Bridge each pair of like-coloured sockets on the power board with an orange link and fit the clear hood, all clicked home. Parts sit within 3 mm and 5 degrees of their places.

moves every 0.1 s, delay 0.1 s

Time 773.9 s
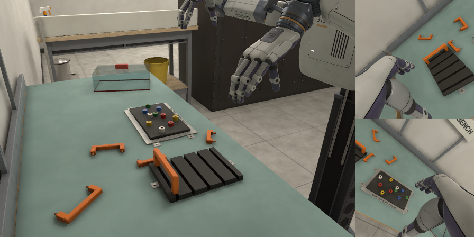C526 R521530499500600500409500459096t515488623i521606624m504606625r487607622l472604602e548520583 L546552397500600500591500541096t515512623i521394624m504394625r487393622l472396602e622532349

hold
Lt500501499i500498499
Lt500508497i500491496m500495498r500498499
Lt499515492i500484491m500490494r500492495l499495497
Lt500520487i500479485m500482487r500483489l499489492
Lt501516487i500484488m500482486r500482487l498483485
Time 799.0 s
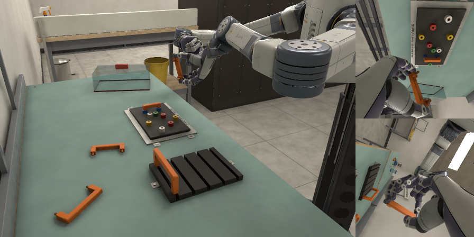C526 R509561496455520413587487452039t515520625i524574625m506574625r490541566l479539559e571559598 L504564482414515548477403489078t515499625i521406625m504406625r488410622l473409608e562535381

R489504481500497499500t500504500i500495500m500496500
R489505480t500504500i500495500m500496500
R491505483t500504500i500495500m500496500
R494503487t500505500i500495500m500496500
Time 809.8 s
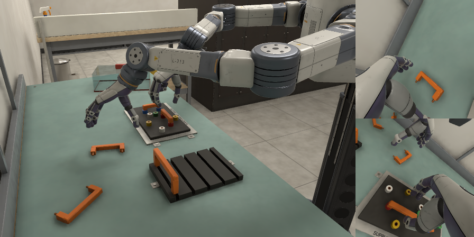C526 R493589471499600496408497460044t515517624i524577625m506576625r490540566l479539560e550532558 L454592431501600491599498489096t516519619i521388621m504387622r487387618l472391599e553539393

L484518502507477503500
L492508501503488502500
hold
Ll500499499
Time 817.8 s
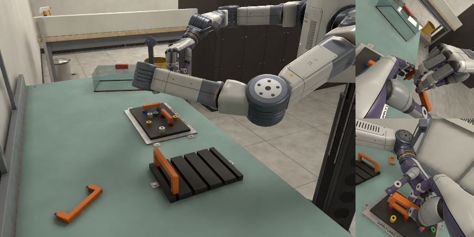C526 R503571485495592460423471443007t516536623i524558626m506558624r490540559l479540554e561536593 L501573482576527559565471429096t515513622i521394624m504392624r487395621l473400604e554560402

R485508503506504499500 L479494465t501504498i500496497r501497499l499493495
R473515506512508497500e488487480 L480495451i500498498
R462521508517511495500r499501499l500501499 L485497440t501500500i500498498l500499499e498484492
R456525509520513494500 L491499443i500497498l499497498e500486491
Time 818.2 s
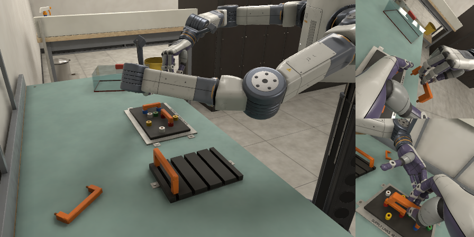C526 R498574487495594467420477445007t516536623i524558626m506558624r490541557l479541552e559534589 L494570470576527559565471429096t516520619i521390622m504386621r488385617l472391599e552556404

R455527509520513495500 L495499458i500496497e500488495
R461528509518511496500 L498501476t498500500i500496497l500498498
R472526508513508497500 L499500491500500500500
R484523505507505498500
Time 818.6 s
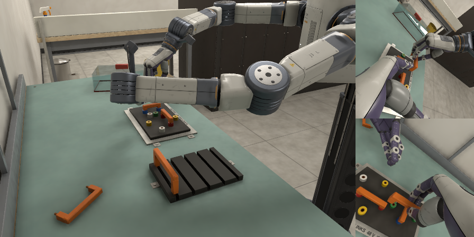C526 R481584491499600493411496455007t516536623i524558626m506558624r490542556l478542551e553530573 L492570452576527559565471430096t516520619i521390623m504386621r488385617l472388597e552552401

R494517502 Li501496497
R498509500 Li501496497
Li500496497
Li500496497
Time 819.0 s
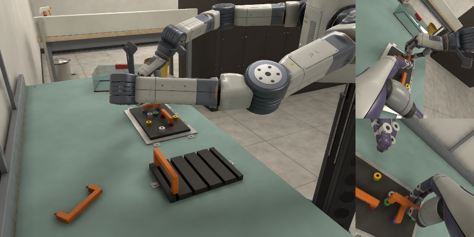C526 R477591493501600500409500459007t516536623i524558626m506558624r490542556l478542551e551532567 L491570452576527559565471430096t515520619i521390623m504386621r488385617l472389597e552552401

Li500496497
Li500496497
Li500496497
Li500496497
Rt507546468i493470483r500501499 Li501496497
R500499500 Li501496497
Li501496497
Li500496497
Li500496497
Li500496497
Li500496497
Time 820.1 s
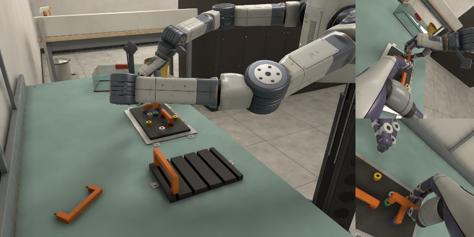C526 R477591492500600499409500459007t516536623i524558626m506558624r490543556l478542551e551532567 L491570452576527559565471430096t515520619i521390622m504386621r488385617l472389597e552552401

R501502500500500501500 Li500497497
R501504500500499502500
R501507500499499503500 Li500498498
R501509500
R501508500499500502500
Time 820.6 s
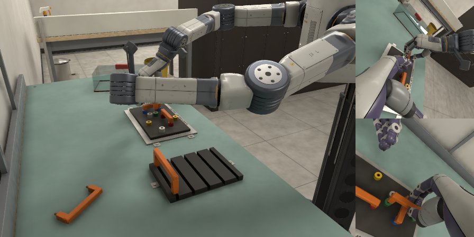C526 R477593492498600499409498458007t516536623i524558626m506558624r490543556l478542551e552533568 L491570452576527559565471430096t515520619i521387620m504386621r488385617l472389597e552552401

R500506500
hold
hold
hold
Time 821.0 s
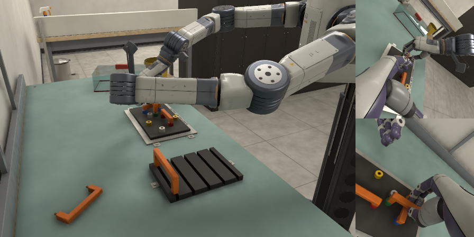C526 R477596492496600498409496458007t516536623i524558626m506558624r490543556l478542551e552535568 L491570452576527559565471430096t515520619i521386620m504386621r488385617l472389597e552552401

R501505500
R500512500
R500517500
R500520501
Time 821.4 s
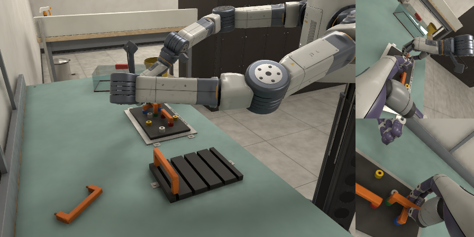C526 R477596492495600498409495458007t516536623i524558625m506558624r490543556l478542551e552535568 L492570452576527559565471430096t515520619i521386620m504386621r488385617l472389597e552552401

R500521501t508547467i494472485
R500519501
R500512501
R500504501
R500499501
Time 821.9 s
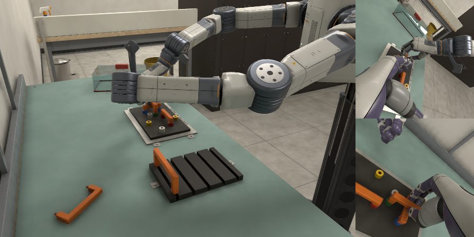C526 R477597492495600497409494458007t515536623i524558625m506558624r490543556l478542551e552536568 L492570452576527559565472430096t515520619i521386620m504386621r488385617l472389597e552552401

R500496500
R500496500
hold
L501499500
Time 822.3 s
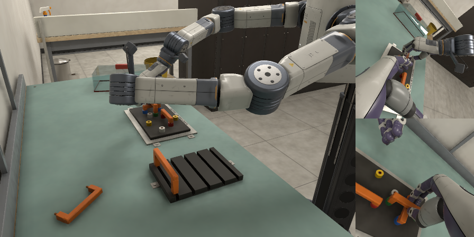C526 R477596492496600498409496458007t516536623i524558625m506558624r490543556l478542551e552535568 L491570452576527559565471430096t515520619i521386620m504386621r488385617l472389597e552552401

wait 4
R500498501t505539478i496478489m499481489
Rt501514495i499492497m500493497
R500496501t500499500i500501500m500501500
R500492501t500497500i500503500m501503500
R501482500t500496500i499505500m500504500
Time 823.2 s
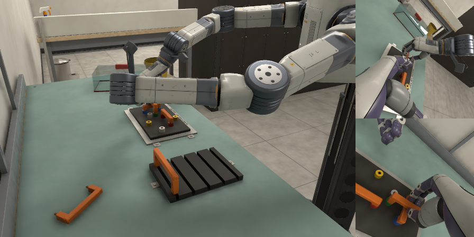C526 R477596492496600498409496458011t516533623i524559626m506560625r490543556l478542551e552535568 L491570452576527559565471430096t515520619i521386620m504386621r488385617l472389597e552552401

R501475500t500484500i500516499m500516500r500500503l500499501
R501476500i500515500r500499504l501498505
R500481500t500489501r500498507l500499504
R500490500r500499504l500499502
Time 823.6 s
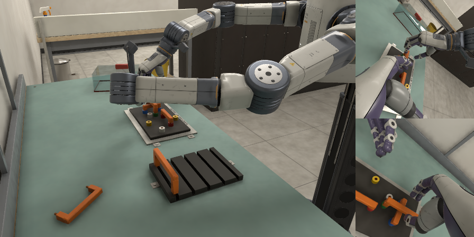C526 R477587492496600498409496458040t515519624i523575625m506574625r490542559l479540554e552531569 L492570452576527559565471430096t515520619i521386620m504386621r488385617l472389597e552552401

R500495500r500501503l500500502
Rr500500502
Rr500500502
Rl500500502
Rr500500502
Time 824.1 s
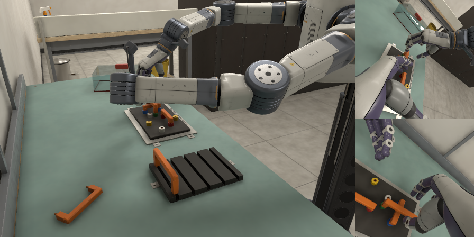C526 R477585492496600498409496458044t515517624i523576626m506576625r490541564l478540558e552529569 L492570452576527559565471430096t515520619i521386620m504386621r488385617l472389597e552552401

Rr500499501
R500502499r500499501l501500501
hold
hold
Rl500499501
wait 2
B499501495
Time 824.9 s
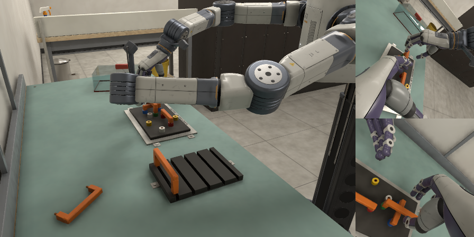C526 R477585492496600498409496458044t515517624i523576626m506576625r490540566l478539560e552529569 L492570452576527559565471430096t515520619i521386620m504386621r488385617l472389597e552552401

B498504482
B495508464
B493512448
B491514438
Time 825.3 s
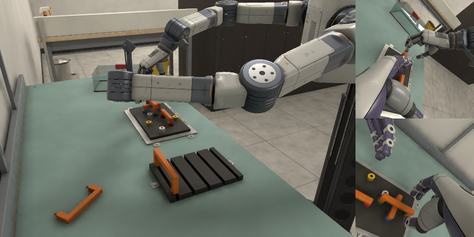C526 R478585499496600498407496463044t515517624i523576626m506576625r490540566l478539560e557529572 L490570458579527556561471426096t515520619i521386620m504386621r488385617l472389597e548552404

B490514437
B491512445
B493508459
B496504477
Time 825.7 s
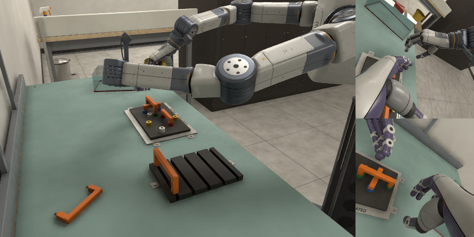C526 R485585522496600499402496479044t515517624i523576626m506576625r490540566l478539560e575529581 L490570480587527541548471417096t515520619i521386620m504386621r488385617l472389597e537552417

hold
hold
hold
hold
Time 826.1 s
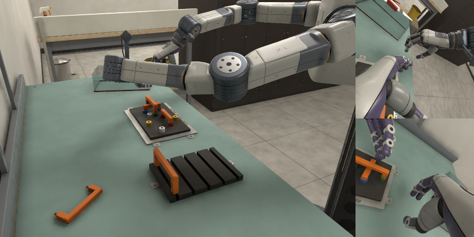C526 R487585528496600499401496483044t515517624i523576626m506576625r490540566l478539560e579529582 L490570485589527537544471415096t515520619i521386620m504386621r488385617l472389597e535552420

hold
L498501492497497501500t500503498i500494495m500493495r500494495l499494496
L493504482494492501500t500506496
L487508464489485503500t499506497i500495497m500495497
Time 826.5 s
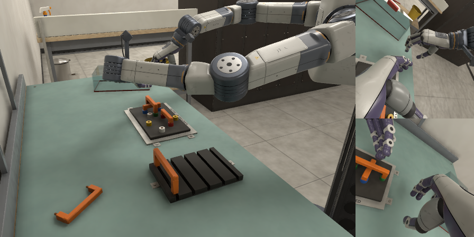C526 R487585528496600499402496483044t515517624i523576626m506576625r490540566l478539560e579529582 L490570484588527538545471416096t515521619i521385619m504385620r488384616l472387596e535552419

L483510450485479504500t499503497i500498499r500498499
L480511441481475505500t500501499
L479512439480473505500e523486446
L478513438480472505500e524483450
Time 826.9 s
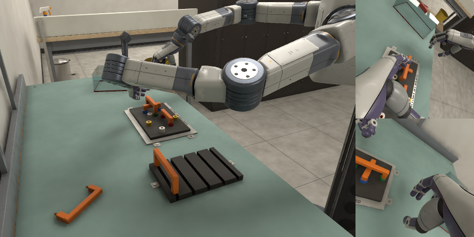C526 R487585527496600499402496483044t515517624i523576626m506576625r490540566l478539560e579529582 L484574468575540552566459437096t514526615i521380615m504380617r488379613l471383592e541551401

L479513439480473505500
L479513440480473505500
L479512441480473505500
L478514440479472505500
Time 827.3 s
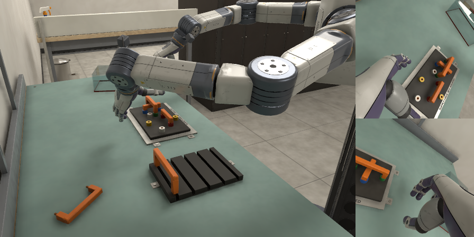C526 R487585527496600499401496483044t515517624i523576626m506576625r490540566l478539560e579529582 L475580444550560563585452478096t515526615i521380615m504380617r488379613l471383592e550545384

L478513441479473505500
L479513442479473505500
L479513442480473505500
L479514443480473505500
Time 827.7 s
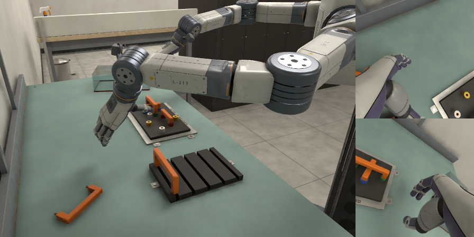C526 R487585527496600499401496483044t515517624i523576626m506576625r490540566l478539560e579529582 L465586420523579557587457524096t515526615i521380615m504380617r488379613l471383592e556540377

L478514443479473505500e498495501
L478515443479473504500
L477514444479473504500
L478515446480473504500
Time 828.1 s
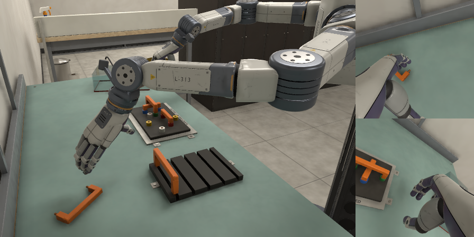C526 R487585527496600499401496483044t515517624i523576626m506576625r490540566l478539560e579529582 L456592396500593537573475563096t515526615i521380615m504380617r488379613l471383592e557539376

L479514450481475505500
L484512461485480504500
L489508475489487502500
L494504488494493501500
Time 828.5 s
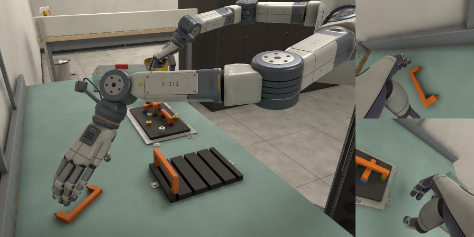C526 R487585527496600499401496483044t515517624i523576626m506576625r490540566l478539560e579529582 L448597376487598512549496587096t515526615i521380615m504380617r488379613l471383592e550541383

hold
hold
hold
hold
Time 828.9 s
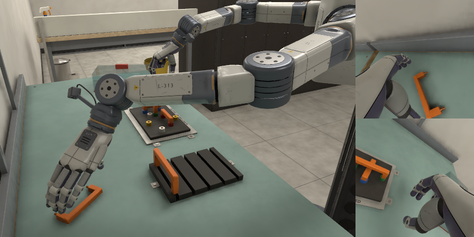C526 R487585527496600499401496483044t515517624i523576626m506576625r490540566l478539560e579529582 L447598372485599506543501590096t515526615i521380615m504380617r488379613l471383592e548542386

hold
L500505501
L500510500
L500517500
L499521500501500499500
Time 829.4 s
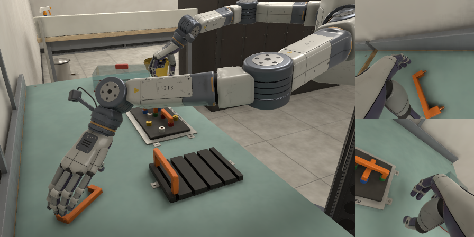C526 R487585527496600499401496483044t515517624i523576626m506576625r490540566l478539560e579529582 L447600372485599506544501590096t515526615i521380615m504380617r488379613l471383592e548543387

L499521500
L499519500
L500513500
L500508500
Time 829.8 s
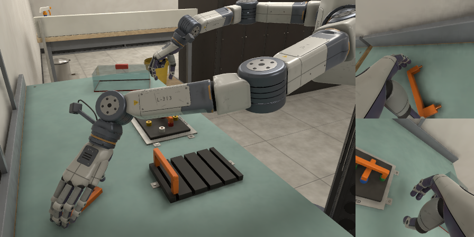C526 R487585527496600499401496483044t515517624i523576626m506576625r490540566l478539560e579529582 L447608372486599507544500590096t515526615i521380615m504380617r488379613l471383592e547546389

L501504499
hold
hold
hold
R500499501495504498500 Lt500492505i500511507m500512507r500512508l501510508
